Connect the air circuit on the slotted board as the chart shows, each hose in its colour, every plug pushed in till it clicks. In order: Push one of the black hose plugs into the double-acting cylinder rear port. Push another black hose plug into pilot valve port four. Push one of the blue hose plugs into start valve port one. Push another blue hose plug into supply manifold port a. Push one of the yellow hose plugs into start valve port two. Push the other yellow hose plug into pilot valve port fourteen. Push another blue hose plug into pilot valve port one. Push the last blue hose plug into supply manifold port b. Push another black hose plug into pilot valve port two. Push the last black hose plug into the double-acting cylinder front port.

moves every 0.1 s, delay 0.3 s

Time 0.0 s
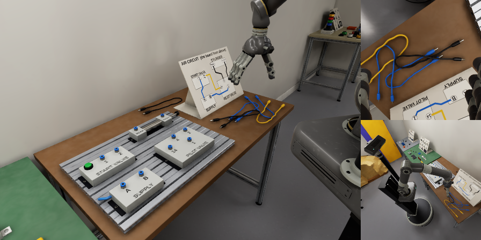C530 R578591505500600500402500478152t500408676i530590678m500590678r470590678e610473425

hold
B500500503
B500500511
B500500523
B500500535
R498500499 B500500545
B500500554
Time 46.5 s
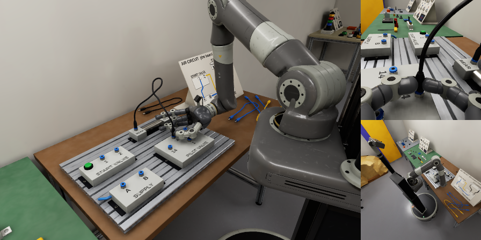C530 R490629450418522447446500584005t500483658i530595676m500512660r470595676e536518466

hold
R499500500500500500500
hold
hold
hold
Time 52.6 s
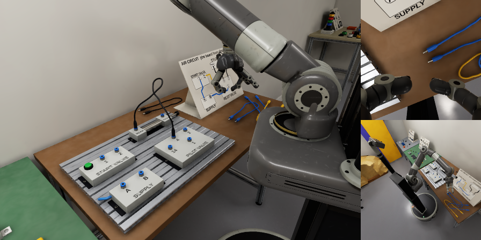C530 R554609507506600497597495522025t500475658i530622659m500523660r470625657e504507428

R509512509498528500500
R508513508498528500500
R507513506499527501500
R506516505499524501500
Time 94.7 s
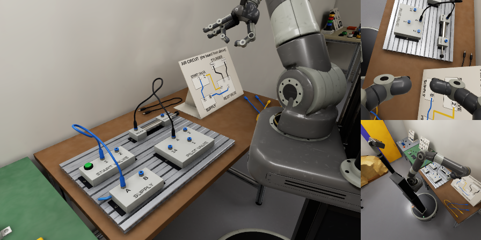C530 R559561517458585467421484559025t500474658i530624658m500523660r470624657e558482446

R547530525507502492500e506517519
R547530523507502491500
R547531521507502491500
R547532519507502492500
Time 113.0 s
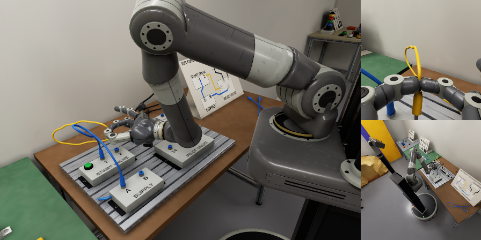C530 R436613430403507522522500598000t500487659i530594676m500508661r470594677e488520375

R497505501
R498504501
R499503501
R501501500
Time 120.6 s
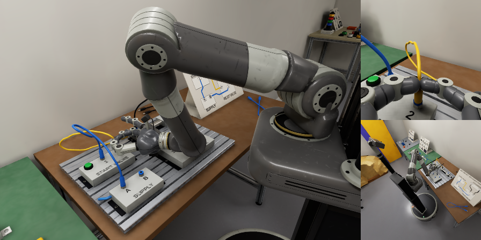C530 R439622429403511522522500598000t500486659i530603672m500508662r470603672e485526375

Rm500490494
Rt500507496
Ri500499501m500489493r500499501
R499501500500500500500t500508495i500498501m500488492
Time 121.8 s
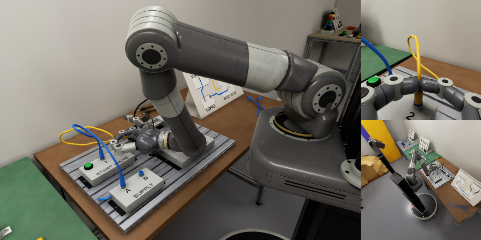C530 R439621429403511522522501598000t500486659i530609669m500507661r470610668e486526375

R500500500t500512493i500497502m500482488r500496502
Rt500512492i500497502m500481487r500497502
Rt500513492i500497501r500497502
Ri500497501m500480486
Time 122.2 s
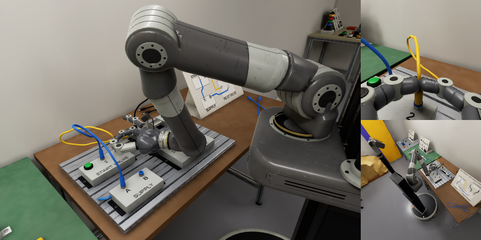C530 R439621429403511522522501598000t500487659i530606671m500507661r470605671e486525375

R500502500r500498501
R501506500500500499500t500507494i500505497m500488491r500504497
R501510500500499498500t500496497i500513492m500503496r500515490
R501509500t500489499i500521486m500514499r500519487
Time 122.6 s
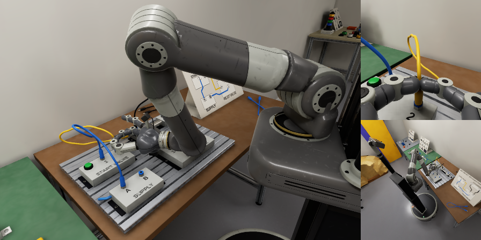C530 R439621429403511522522500598000t500487659i530602672m500507661r470602673e486526375

R501508499t500488499i500518487m500516499r500518487
Rt500488501
Rt500489501
R500502499t500494501m500502500
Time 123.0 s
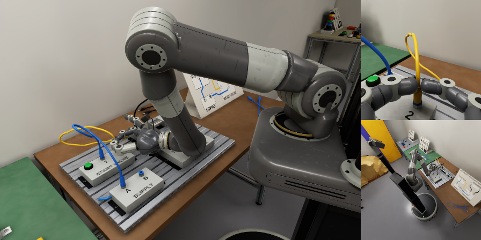C530 R439622430403511522522500598012t500481657i530620661m500517659r470620661e485526376

Rt500499500
Rt500502500
hold
R500499500
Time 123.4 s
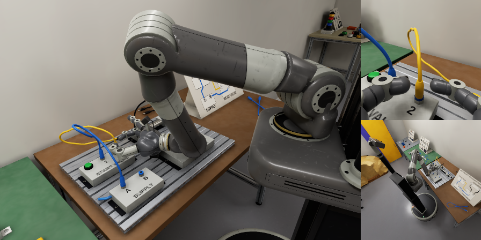C530 R440624429403512521521500598027t500472657i530624657m500523660r470624657e485527375

R501498500
R502497500
R503495499
R506492499
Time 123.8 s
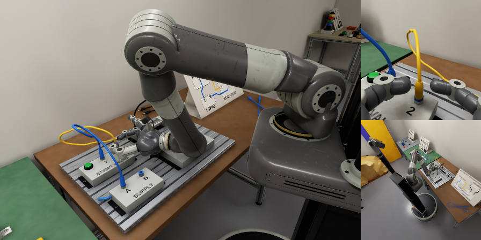C530 R440624429403512521521500598026t500474657i530624657m500523660r470624657e485527375

R508489499500499499500
R509482500500496498500
R507474501500492496500
R502468504500489492500
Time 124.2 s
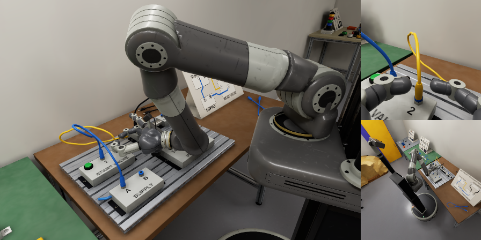C530 R443619428403513520520500598026t500474657i530624657m500523660r470625657e486524374

R498465508499487488500
R496467512500486484500e537441513
R494471515502485481500e540447508
R492477517503486477500e537457503
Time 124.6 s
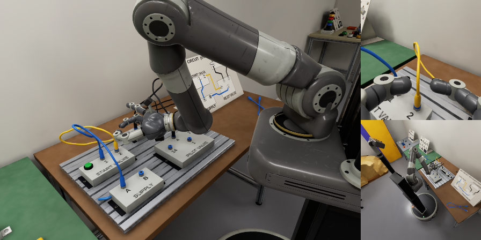C530 R443607429403524505505499600026t500474657i530624657m500523660r470625657e495506377

R491482520504487475500e529469500
R491488521505488474500e516484499
R492494522506488474500e503498499
R493501523508487475500e490510500
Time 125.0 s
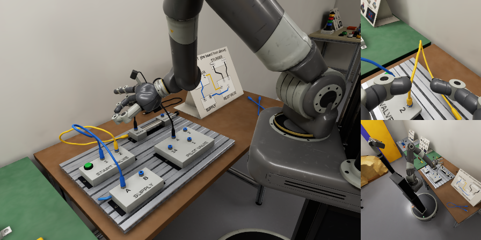C530 R440597437420558485481498598026t500474657i530624657m500523660r470625657e510487380

R495509524510487475500e480520501
R498518524511487476500e474527501
R500524524512486477500e472533502
R500528524512486478500e472537503
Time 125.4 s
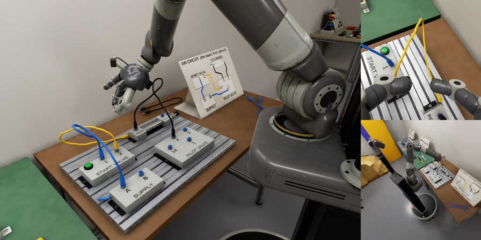C530 R438599448451585482461497592026t500474657i530624657m500523660r470625657e507490381

R500529523512487479500e473538503
R501530520511488482500e476537502
R501530516509490486500
R501527512507493490500
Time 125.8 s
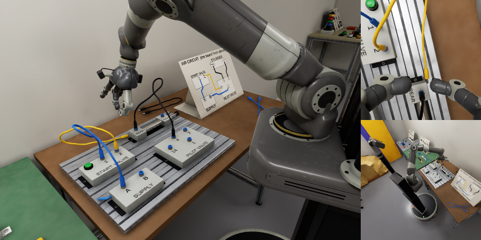C530 R439610458481598490444497583026t500474657i530624657m500523660r470625657e494506383

R500521508505495493500
R500515503
R500510501
hold
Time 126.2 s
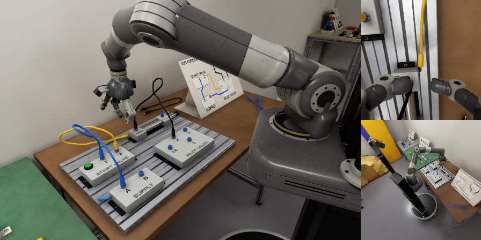C530 R439622464499600499434500575026t500474657i530624657m500523660r470625657e487519384

hold
R500500499
hold
hold
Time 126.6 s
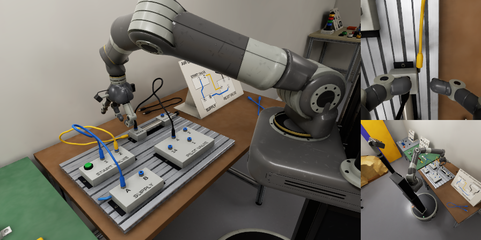C530 R440625464500600500433500575026t500474657i530624657m500523660r470625657e487520385

R497503497
R493508494500500499500
R488515489
R485521486e494518493
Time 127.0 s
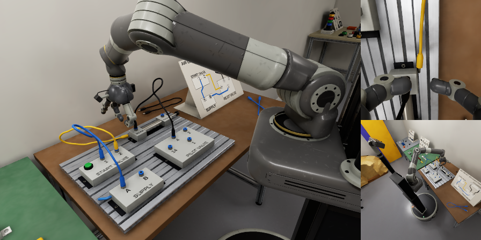C530 R439626463500600500434500575026t500474657i530624657m500523660r470625657e487520384

R486524487e494520493
R491525491
R495521496
R499516499
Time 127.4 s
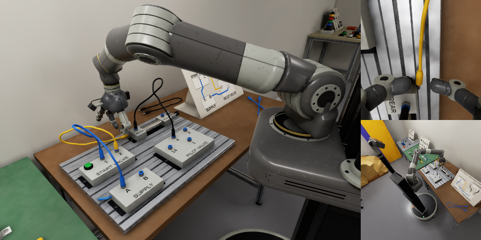C530 R433635457501600500433501575026t500474657i530624657m500523660r470625657e484528382

R500511500
R501506500
hold
R500500500
